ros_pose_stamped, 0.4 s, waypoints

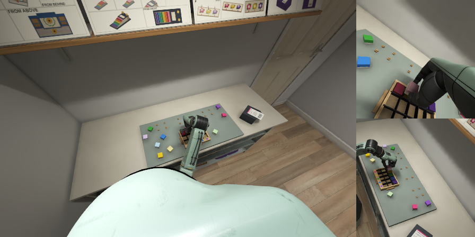R 485 -312 100, 1 -2 -100, 98 -22 2, 15, tips 19 31 148, 21 77 150, 8 54 76, -13 50 68. Base. Camera 96 -35 826, 54 -28 -79, -46 -89 0
pose: {position: {x: 0.4851, y: -0.3116, z: 0.0996}, orientation: {x: 0.781, y: 0.625, z: -0.002, w: 0.012}}
gripper: {position: 0.0151}
thumb: {thumb_x: 0.0194, thumb_y: 0.0313, thumb_z: 0.1483}
index: {index_x: 0.0209, index_y: 0.0771, index_z: 0.1500}
middle: {middle_x: 0.0085, middle_y: 0.0539, middle_z: 0.0763}
ring: {ring_x: -0.0134, ring_y: 0.0505, ring_z: 0.0678}
base: {forward: 0.0000, left: 0.0000, turn_left: 0.000}

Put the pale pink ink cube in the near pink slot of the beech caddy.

pose: {position: {x: 0.4191, y: -0.2738, z: 0.0908}, orientation: {x: 0.756, y: 0.655, z: -0.002, w: 0.004}}
gripper: {position: 0.0001}
thumb: {thumb_x: 0.0205, thumb_y: 0.0436, thumb_z: 0.1454}
index: {index_x: 0.0226, index_y: 0.0649, index_z: 0.1468}
middle: {middle_x: 0.0085, middle_y: 0.0539, middle_z: 0.0761}
ring: {ring_x: -0.0133, ring_y: 0.0505, ring_z: 0.0677}
base: {forward: -0.0001, left: 0.0000, turn_left: 0.000}
